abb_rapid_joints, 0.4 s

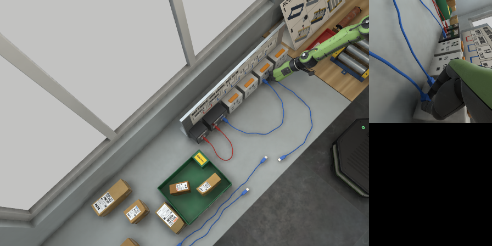R joints -27 60 63 -10 35, 298 -708 45, -3 -59 -81, 100 -8 3, 1, tips 19 37 123, 16 60 126, 7 45 62, -10 43 56. Torso joints 809. Base. Camera 1021 -279 1621, -13 -34 -93, -72 68 -15
MoveAbsJ [-26.8,59.8,62.8,-9.6,34.5], vmax, fine, tool0;
g_MoveTo 0.7;
Set_thumb [18.8,36.6,123.3];
Set_index [16.0,59.6,126.0];
Set_middle [6.6,45.1,62.3];
Set_ring [-10.0,42.7,56.2];
Set_torso [808.5];
Set_base [0.0,0.0,0.0];

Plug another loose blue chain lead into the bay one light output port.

MoveAbsJ [-26.0,59.6,61.1,-8.9,33.7], vmax, fine, tool0;
g_MoveTo 0.2;
Set_thumb [21.7,70.6,105.5];
Set_index [23.4,21.6,104.7];
Set_middle [6.6,45.1,62.2];
Set_ring [-9.9,42.7,56.2];
